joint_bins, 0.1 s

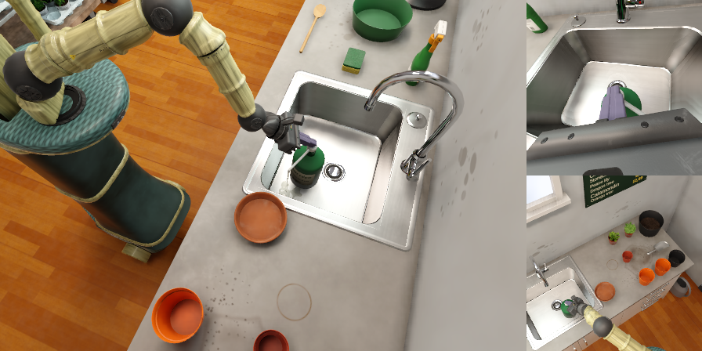R joints -28 62 -16 95 157 32 29, 721 222 57, 73 32 -60, 40 -92 0, 0. Torso joints 796. Camera 768 -318 862, -16 42 -89, 93 36 0

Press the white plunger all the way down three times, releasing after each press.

129 129 128 126 127 127 128 1 128
